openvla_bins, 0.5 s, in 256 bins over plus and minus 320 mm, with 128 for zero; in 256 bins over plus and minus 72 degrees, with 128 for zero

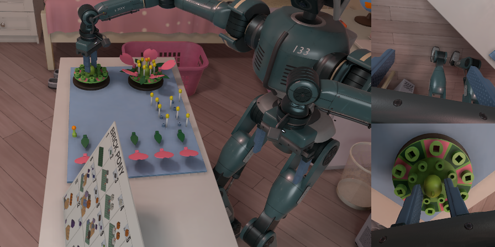R -364 -218 1506, -11 78 61, -37 54 -76, 34. L 210 89 901, -10 78 61, -63 -52 57, 110. Base. Camera 858, 10 -78 -61

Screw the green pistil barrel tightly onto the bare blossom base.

128 129 128 132 94 101 78 128 128 128 128 128 128 255 128 128 128
